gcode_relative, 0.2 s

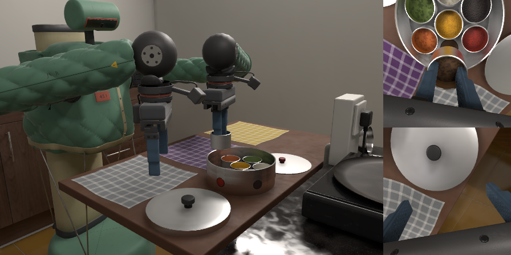R 789 -471 913, 0 0 -100, 50 -87 0, 110. L 807 -238 910, 0 0 -100, 13 -99 0, 27. Base. Camera 1188 -959 1146, -53 81 -26, 84 54 -2

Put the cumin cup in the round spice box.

T1 G91 G1 X0.3 Y0.3 Z-0.1
T2 G91 G1 X-1.4 Y-4.0 Z-9.4 A0.0 B0.0 C0.0 S32.6
